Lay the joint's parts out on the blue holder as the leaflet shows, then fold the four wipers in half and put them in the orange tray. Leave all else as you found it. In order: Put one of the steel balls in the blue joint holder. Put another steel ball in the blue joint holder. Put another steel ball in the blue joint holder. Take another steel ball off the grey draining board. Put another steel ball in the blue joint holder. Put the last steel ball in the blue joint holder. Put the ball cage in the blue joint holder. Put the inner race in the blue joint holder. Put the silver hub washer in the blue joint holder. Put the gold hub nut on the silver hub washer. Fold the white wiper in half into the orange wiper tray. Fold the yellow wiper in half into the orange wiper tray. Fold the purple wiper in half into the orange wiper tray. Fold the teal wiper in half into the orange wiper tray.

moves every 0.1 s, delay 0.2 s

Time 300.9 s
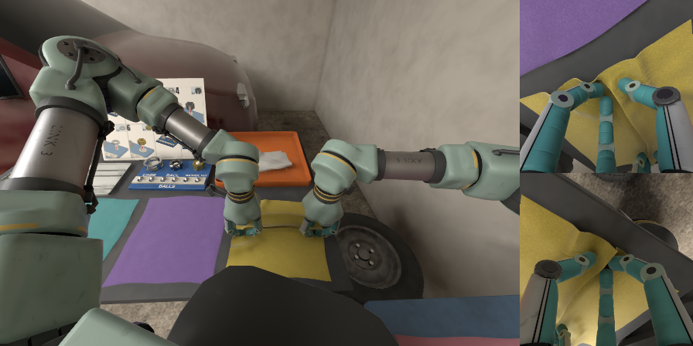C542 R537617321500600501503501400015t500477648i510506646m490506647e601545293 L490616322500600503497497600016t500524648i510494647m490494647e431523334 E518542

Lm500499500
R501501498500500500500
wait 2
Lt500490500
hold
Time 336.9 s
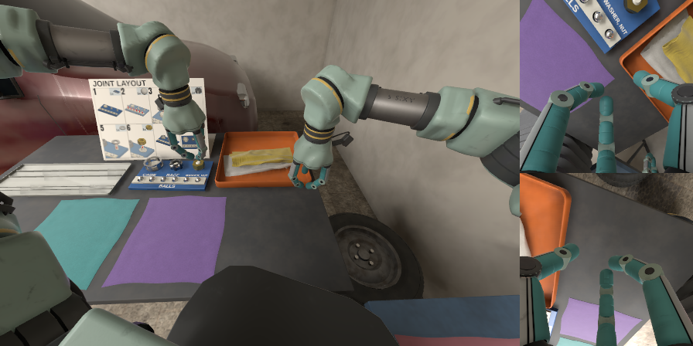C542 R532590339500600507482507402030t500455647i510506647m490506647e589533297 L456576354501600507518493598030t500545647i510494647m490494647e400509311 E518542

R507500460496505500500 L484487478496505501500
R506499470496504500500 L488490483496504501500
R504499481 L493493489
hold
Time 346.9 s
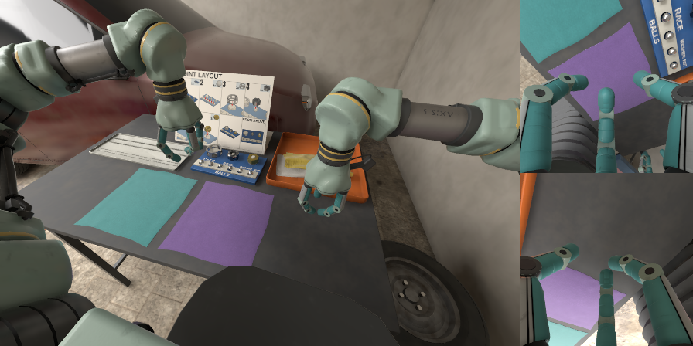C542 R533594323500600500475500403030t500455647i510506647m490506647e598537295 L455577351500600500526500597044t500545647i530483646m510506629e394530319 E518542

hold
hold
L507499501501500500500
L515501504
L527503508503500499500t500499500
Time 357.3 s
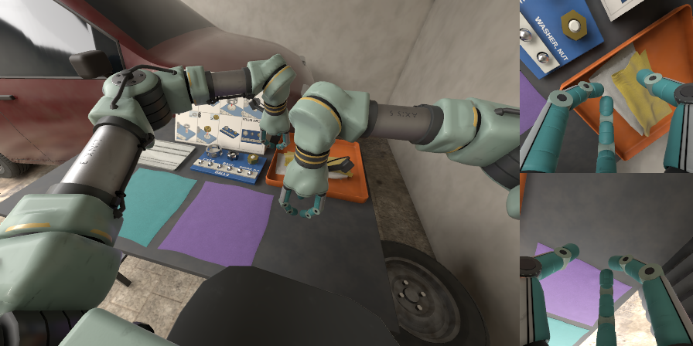C542 R523596323500600500475500403030t500455647i510506647m490506647e589538300 L513592387508595531524468592032t500549647i511494647m490495646e443538340 E518542

R477505499 L453501465493500502500
R476506499 L453501465493500502500
R477507500 L454501465493500502500
R477507500 L454501464493500502500
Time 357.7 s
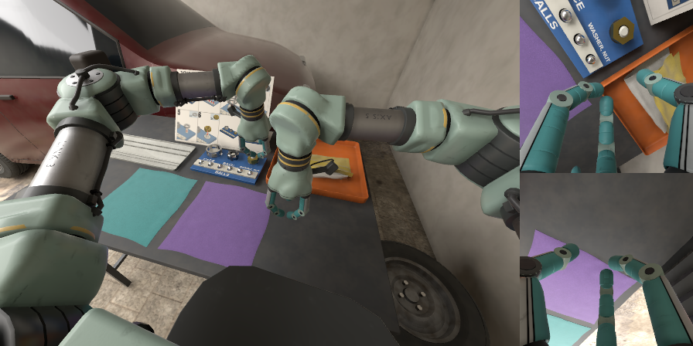C542 R515597323500600500475500403030t500455647i510506647m490506647e582539303 L497593376506597524525476594032t500549647i511494647m490495646e427537338 E518542

R479508500 L455502464493500502500
R480508499 L455503465494500502500
R481508499 L456505465494500502500
R483507500 L456508465494500502500
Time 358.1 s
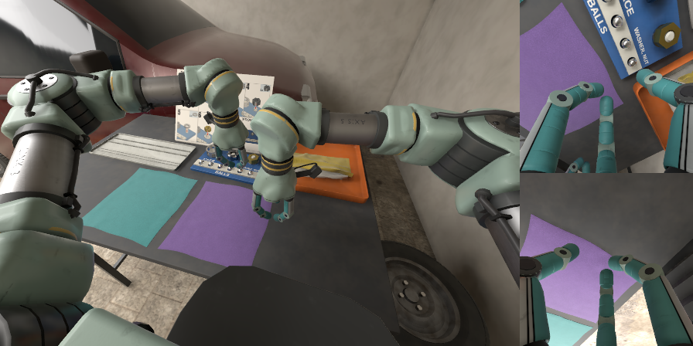C542 R508600323500600500475500403030t500455647i510506647m490506647e575541305 L482594364505599516525483595032t500549647i511494647m490495646e412538332 E518542

R484507500 L458512464494500502500
R486507500 L459516465494500502500
R488506499 L462518465494500502500
R490505500 L464519467494500502500
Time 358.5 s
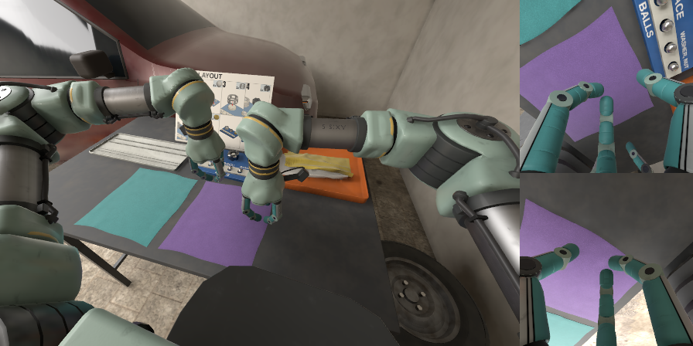C542 R501603323500600500475500403030t500455647i510506647m490506647e570543307 L465597351503600509525491596032t500549647i511494647m490495646e399540325 E518542

R491504499 L469517471495500502500
R492504499 L473515475496500501500
R494503499 L480511481497500501500
R495502499 L485508485
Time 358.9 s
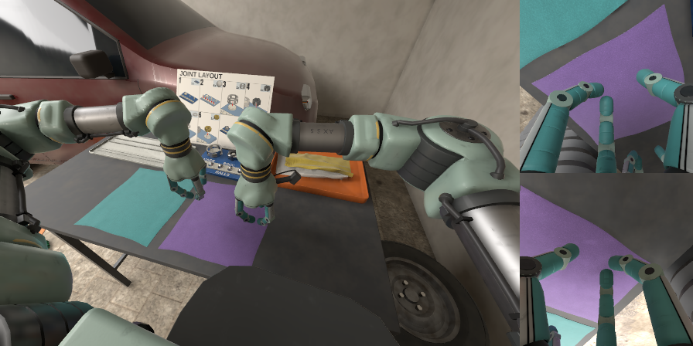C542 R498603321500600500474500403030t500455647i510506647m490506647e567542305 L454601338501600503526497597032t500549647i511494647m490495646e389542315 E518542

R497501499 L492504491
L496501495
hold
hold
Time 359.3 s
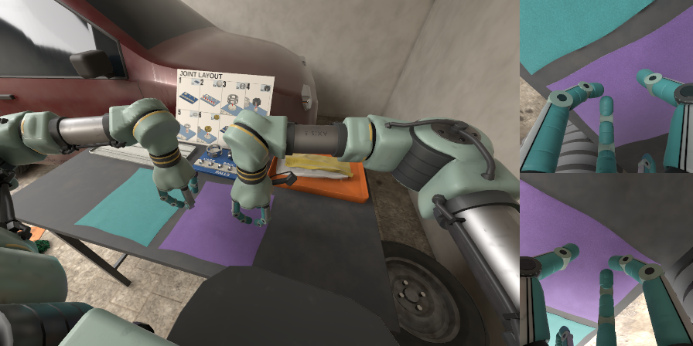C542 R496604321500600500474500403030t500455647i510506647m490506647e565543306 L449604334500600501526499597032t500549647i511494647m490495646e383545310 E518542

hold
hold
hold
L502499499
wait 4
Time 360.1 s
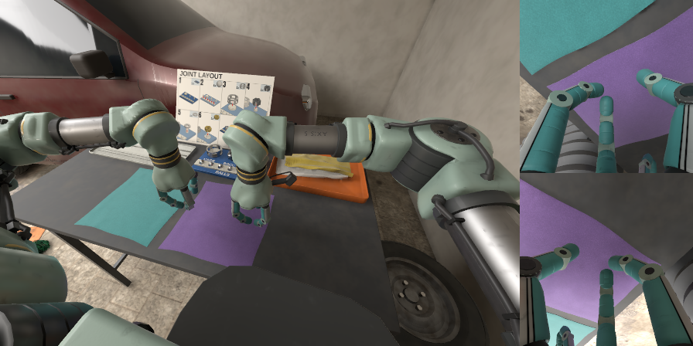C542 R496604321500600500474500403030t500455647i510506647m490506647e565543306 L449604334500600501526499597032t500549647i511494647m490495646e383545310 E518542

Rt500496500
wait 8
R501503499 L501502499
R501508498 L501507499
R501514497 L501514499
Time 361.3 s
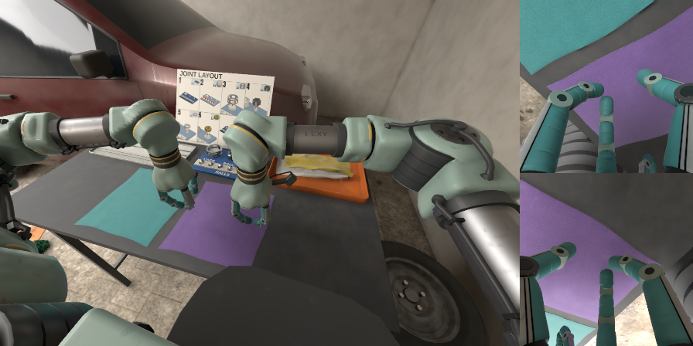C542 R496604321500600500474500403032t500451647i510506647m490506647e565543306 L449604334500600501526499597032t500549647i511494647m490495646e383545310 E518542

R500519497501501500500 L501518499
R500522497 L501521499499500500500
R500522497 L501521499
R501519497 L501519499
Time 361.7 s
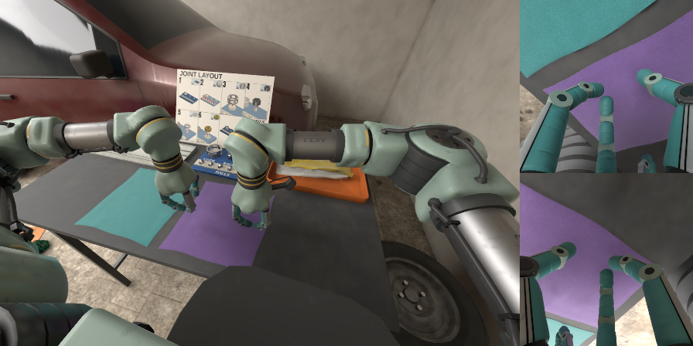C542 R496608321500600500474500403032t500451647i510506647m490506647e565546306 L450608334500600500526500597032t500549647i511494647m490495646e383547311 E518542

R501515497 L500514499
L500508499
L500503499
R500500499
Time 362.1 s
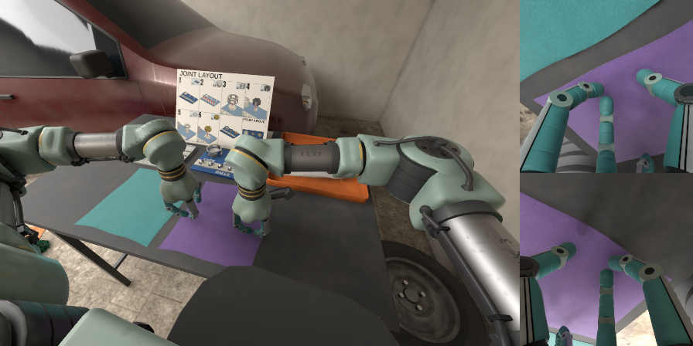C542 R496615320500600500473500404032t500451647i510506647m490506647e565551306 L450615334500600499526501597032t500549647i511494647m490495646e384550311 E518542

hold
hold
hold
R501500499 L501500499
R501502498500499500500 L501501499501500501500
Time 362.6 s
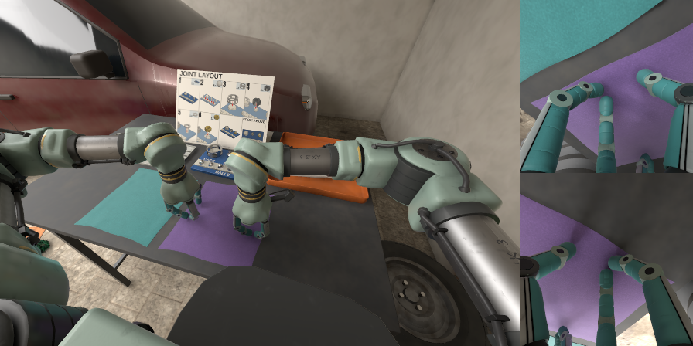C542 R496616320500600500473500404032t500451647i510506647m490506647e565551306 L450616334500600500526500597032t500549647i511494647m490495646e384550311 E518542

R501503498 L501503499
R501504499 L501503499
hold
hold
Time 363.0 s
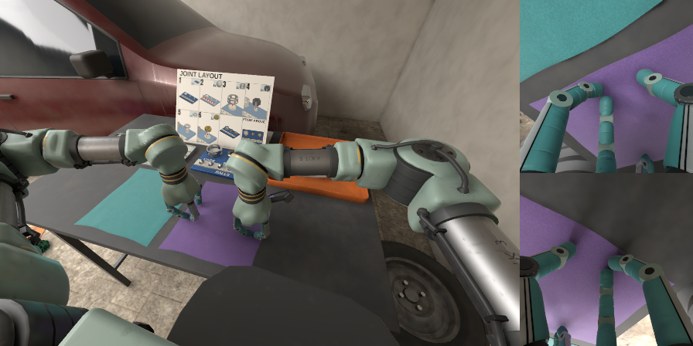C542 R496617320500600500474500403032t500451647i510506647m490506647e565552306 L450617334500600500526500597032t500549647i511494647m490495646e384550312 E518542

hold
Lt500489500
Lt500487500
hold
hold
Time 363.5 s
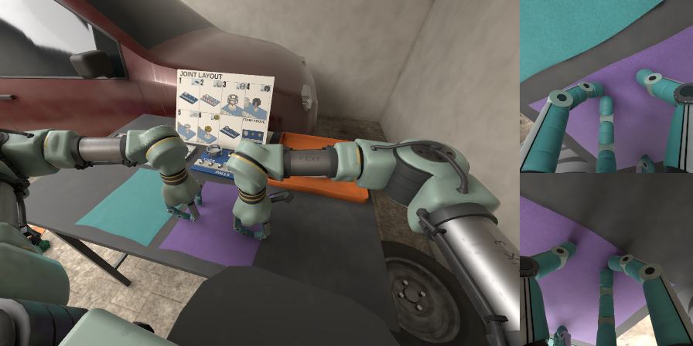C542 R496617320500600500474500403032t500451647i510506647m490506647e565552307 L450618334499600500526500597031t500547647i511494647m490495646e384551312 E518542

hold
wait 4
Rt500519500
Rt500518501
Rt500518500
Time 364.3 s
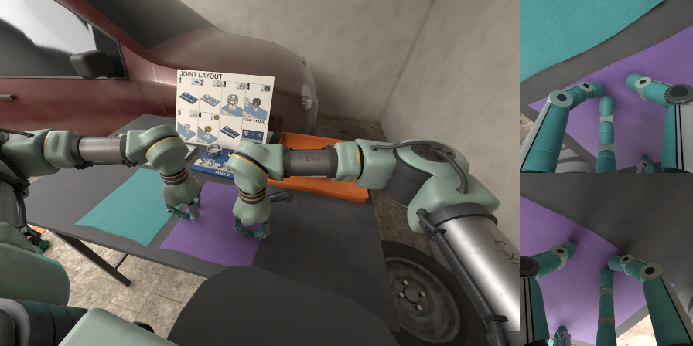C542 R496617321500600500474500403032t500451647i510506647m490506647e565552307 L450618334499600500526500597024t500536647i511494647m490495646e384551312 E518542

Rt500513499
hold
R500502497
Rt500505499
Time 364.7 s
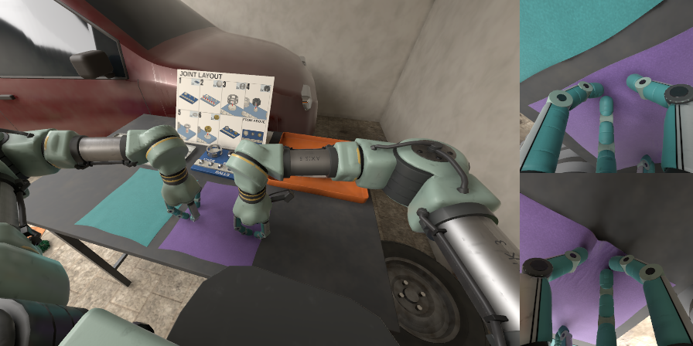C542 R496617321500600501474501403022t500467648i510507647m490506647e565552307 L450618334499600500526500597024t500536647i511494647m490495646e384551312 E518542

hold
hold
Lt500489500
hold
hold
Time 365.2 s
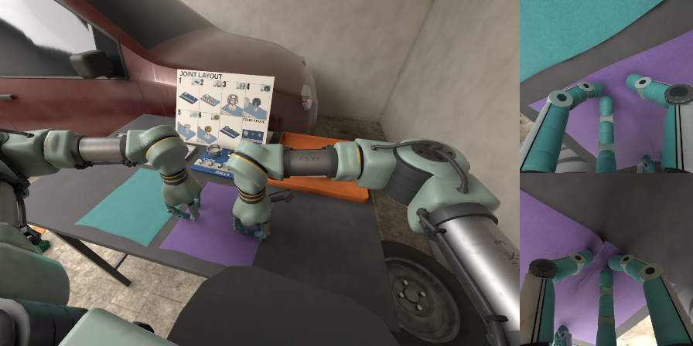C542 R496617321500600501474501403018t500473648i510506647m490506646e565552307 L450618334499600500526500597024t500536647i511494647m490495646e384551312 E518542

hold
hold
hold
hold
